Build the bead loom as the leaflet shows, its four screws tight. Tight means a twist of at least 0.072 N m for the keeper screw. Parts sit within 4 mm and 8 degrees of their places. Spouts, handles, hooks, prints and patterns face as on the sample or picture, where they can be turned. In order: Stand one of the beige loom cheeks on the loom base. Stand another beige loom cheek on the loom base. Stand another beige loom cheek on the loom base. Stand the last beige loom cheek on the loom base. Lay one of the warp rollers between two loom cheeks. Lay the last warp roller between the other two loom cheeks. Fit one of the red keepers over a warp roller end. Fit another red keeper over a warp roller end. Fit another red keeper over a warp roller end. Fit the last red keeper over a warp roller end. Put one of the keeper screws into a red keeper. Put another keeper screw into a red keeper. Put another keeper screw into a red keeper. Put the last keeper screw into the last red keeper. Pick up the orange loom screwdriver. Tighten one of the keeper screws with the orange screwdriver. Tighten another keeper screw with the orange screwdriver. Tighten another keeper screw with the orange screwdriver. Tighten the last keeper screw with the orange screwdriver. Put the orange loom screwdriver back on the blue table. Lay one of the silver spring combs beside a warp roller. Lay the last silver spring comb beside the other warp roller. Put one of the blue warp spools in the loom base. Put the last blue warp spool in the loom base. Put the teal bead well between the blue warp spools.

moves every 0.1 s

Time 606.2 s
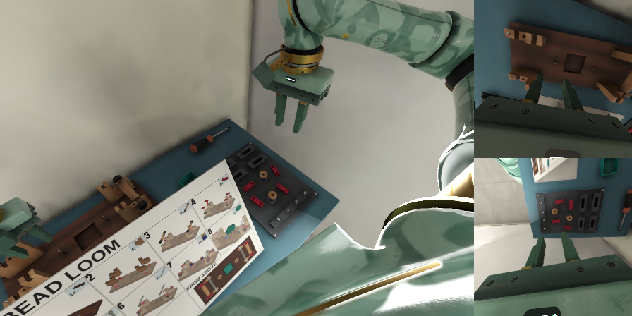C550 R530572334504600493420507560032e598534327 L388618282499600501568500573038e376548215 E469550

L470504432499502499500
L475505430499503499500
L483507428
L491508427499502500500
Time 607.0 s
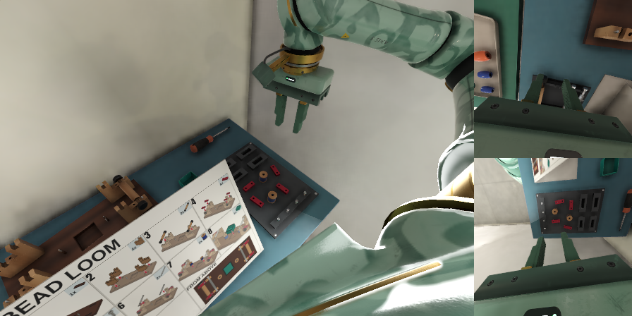C550 R530572335504600493420507560032e598534328 L384626224499600501573500569038e382536163 E469550

L529518442
L529519451e516489475
L524518466e510496486
L516516480e503501496
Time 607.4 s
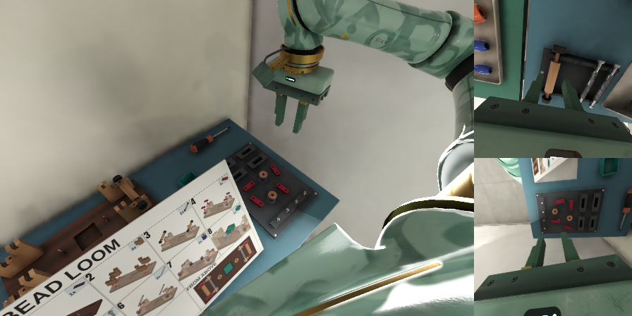C550 R530572335504600493420507560032e597534328 L395634206499600500573501568038e389531152 E469550

L508512490500501499500e499501501
Le499501502
L501501500500500500500
hold
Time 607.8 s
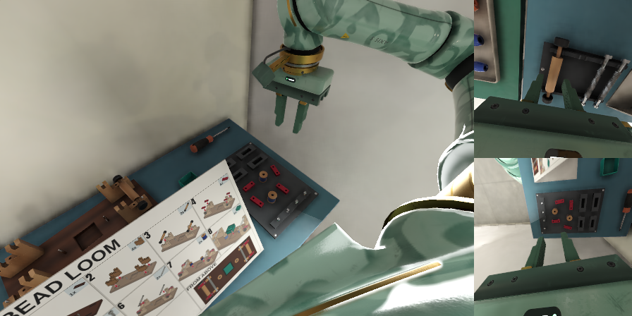C550 R530572334504600493420507560032e598534328 L396636204499600500573500568038e389531152 E469550

L500499500
hold
L499504500
L500510501
